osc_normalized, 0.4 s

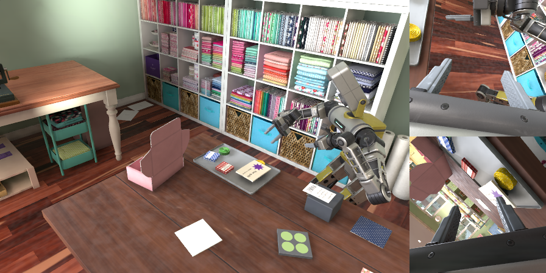R 524 16 141, 79 41 -46, -58 22 -79, 59. L 342 173 196, 26 -82 -51, -88 -42 21, 82. Base. Camera 1056 1435 962, -10 -87 -49, -99 10 2

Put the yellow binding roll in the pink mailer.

[0.070, 0.309, -0.068, -0.220, -0.182, 0.245, -0.06, 0.000, 0.000, 0.000, 0.000, 0.000, 0.000, -0.49, 0.000, 0.000, 0.000]
